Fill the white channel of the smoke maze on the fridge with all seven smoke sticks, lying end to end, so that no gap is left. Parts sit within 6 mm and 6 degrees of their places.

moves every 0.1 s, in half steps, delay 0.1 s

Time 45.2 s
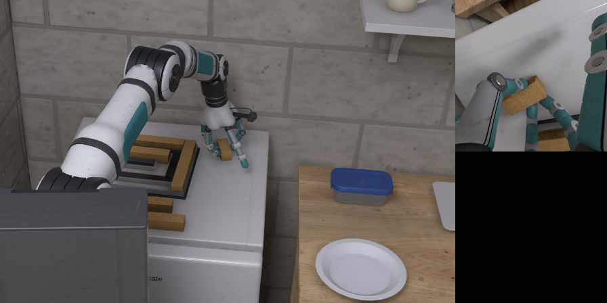C534 R509787683517598504403517481028t500477646i609464633m512518646r488518646l391465632e468684592

R499468496i494502505m495487494r504488495l506502505
R495450495i494502505r503488495l506502505
R487446489508502500500i494502504m496487493l506502504
R474458482519504501500i497501502l504501503
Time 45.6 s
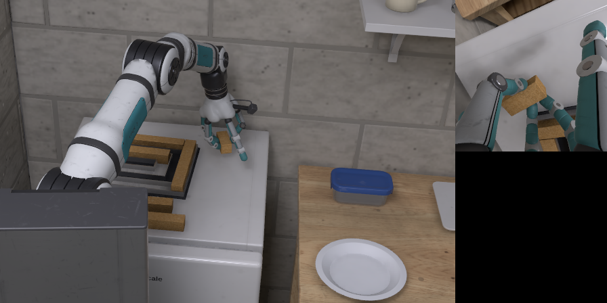C534 R509779682517598505403518481028t500477646i602467639m511518646r489518646l398467639e468680590

R464466475527504501500
R456470471532506503500i498501501m497486494r502487494l502501501
R447474465535508505500l500500499
R436478458535510507500
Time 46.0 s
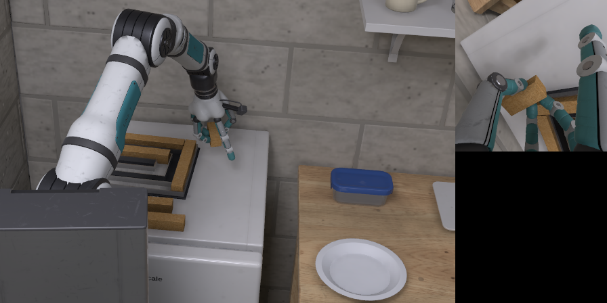C534 R501772677516596525402519489028t500477646i598468641m511518646r489518646l402468641e464660582

R424480451526512511500i496501502l503501501
R414484445511514516500m498486493r502487494l507502504
R416492451488514522500
R426498459468514528500i497501502r501487494l506502503
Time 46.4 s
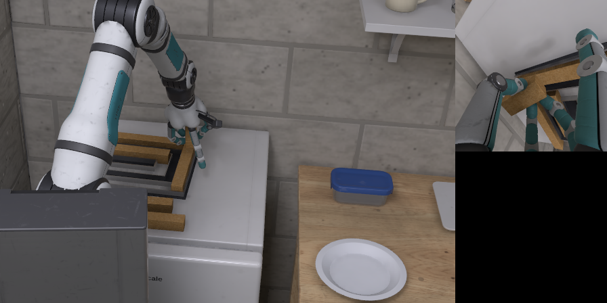C534 R484769667510593537401510501028t500477646i594469643m512518646r489518646l406469643e458644571

R437504468456510529500
R449510473453508526500m499485494
R461514478460506522500
R472518483467504516500
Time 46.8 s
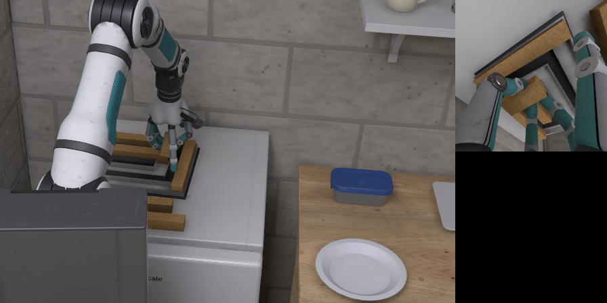C534 R471770659494600507401494509028t500477646i592470645m512518646r489518646l411471645e455647574

R484520488478502510500i501500499r500486494
R492520494487502506500
hold
Ri498501500m500485494r499486495
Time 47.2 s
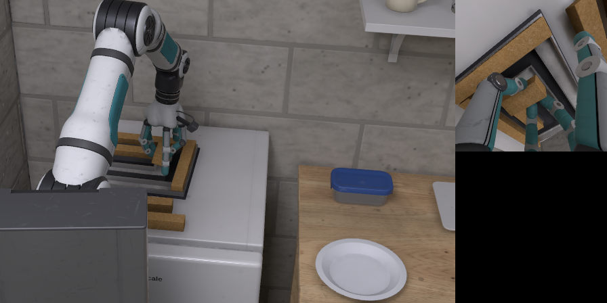C534 R467775657488599492401489512028t500477646i592470644m512518646r488518646l411471645e456654580

R501498498
hold
hold
hold
R500502500502500499500
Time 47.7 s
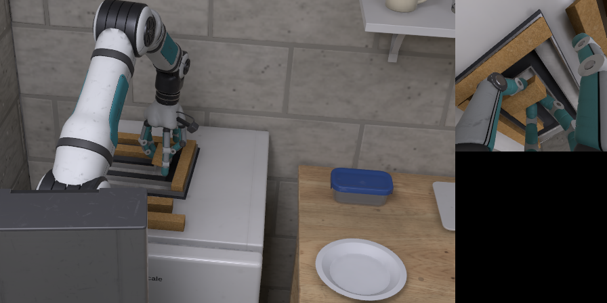C534 R467775657488599492401489512028t500477646i590471644m512518646r488518646l411471645e456654580

R502508501501500498500
R502514501501500498500i499500501m501485494r498486495
R500518500
R499520498
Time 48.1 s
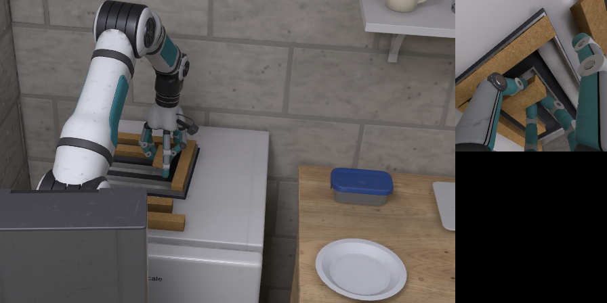C534 R468777658489599493401490512028t500477646i590471645m512517646r488518646l411471645e456655581

R501518498
R502512499
R502506499500502500500m502484494r498486495
R502502501500504500500
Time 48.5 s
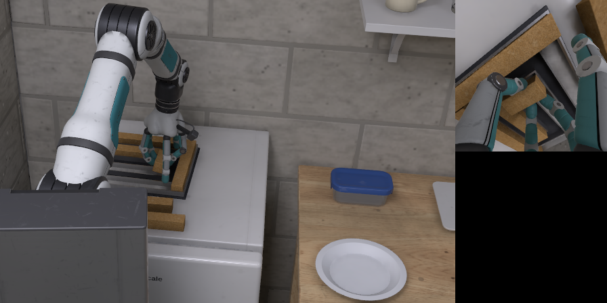C534 R468781658489599493401490512028t500477646i589471645m512517646r488517646l411471645e457657582

R504500505501506496500
R499502504498502484500
R490504503496498470500m502485494r496486495
R488510501500498469500
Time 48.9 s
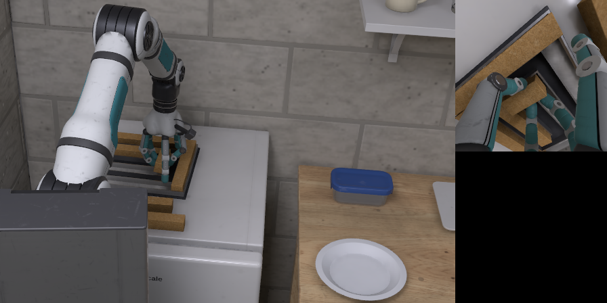C534 R468782658497600492401498514028t500477646i589471645m513517646r488517646l411471645e455658583

R491512498506498476500
R495514495508498485500
R498512494510498493500
R501508496508498498500
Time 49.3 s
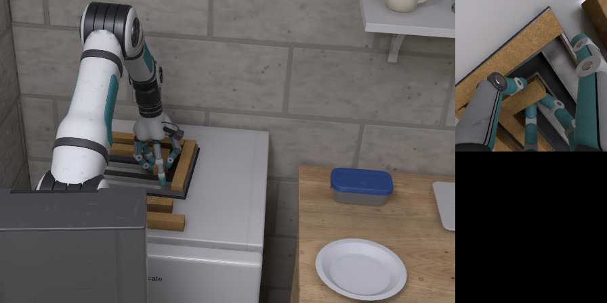C534 R466785658513599496402513513028t500476647i589471645m513517646r487517646l411471645e449657583

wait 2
Rt500514493m498492496r501493497
Rt500505498m500496499r499497499
Rt500499500m501500500r499500500
Rm501500500r499500500
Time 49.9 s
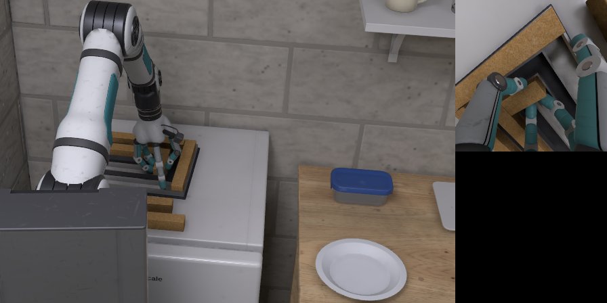C534 R467786658513599499402513513029t500476647i589471645m513517646r487517646l411471645e449656582

Rt500499500m501500500r499501500
Rm501501500
Rt500498499m503502500r497503500
Rt500495499i508497496m505506499r494506500l492497496
Ri513496492m504506500r494507501l485495491
Rt500498500i516495490m502504500r494507501l484495490
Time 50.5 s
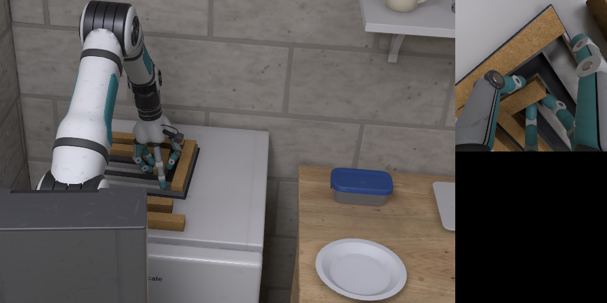C534 R467786658513599499402513513036t500472646i590471645m516520646r485520645l409470644e449656582

Ri513496491r497505501l487496491
R500488500i510497493r500501500l490497492
R501478498502502499500i508497494r502499500l493498494
R501464489506508500500
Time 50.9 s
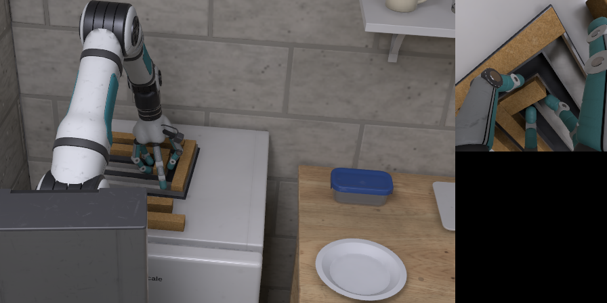C534 R467785658513599499402513513046t500470646i607465634m518524646r481526646l392465633e449656582

R500456477511514501500i503499497
R498456465522522504500
R497464453533532507500r500499500
R497470447538538508500
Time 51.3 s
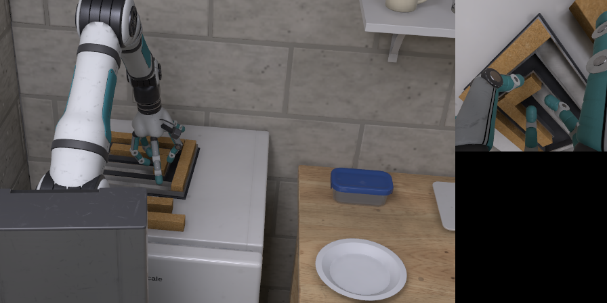C534 R466777654512599507403510524044t500470646i612464630m518524646r482525646l388464630e449647575

R496474443536540511500
R496478441533542515500
R497480438530544519500
R496482435522546519500
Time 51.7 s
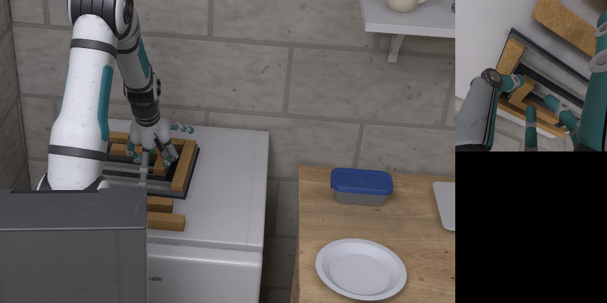C534 R466771643509595530415491552044t500470646i612463629m518524646r482524646l388464630e449634559

R496484433514548519500
R496486433508550521500
R496488433502552522500
R496490433498552521500
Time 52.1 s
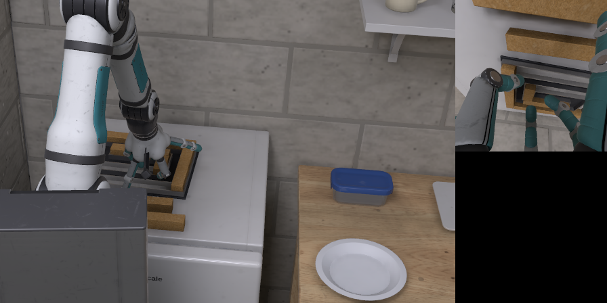C534 R465768629508592539442473576044t500470646i612463629m518524646r482524646l388464630e448627547

R496492433494550523500
R496498435494550523500
R495502439493548521500
R496508447492540517500
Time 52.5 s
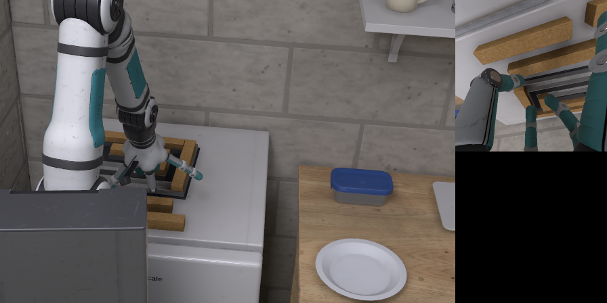C534 R464767615506594533480469593044t500470646i612463629m518524646r482524646l388464630e447624538

R497514459493530512500
R499518473496520507500
R502516485497512505500
R502510493
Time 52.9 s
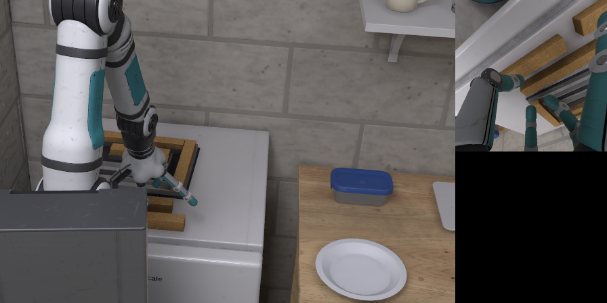C534 R463770606505596528506472596044t500470646i612463629m518524646r482524646l388464630e447623537

hold
hold
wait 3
R502500499
hold
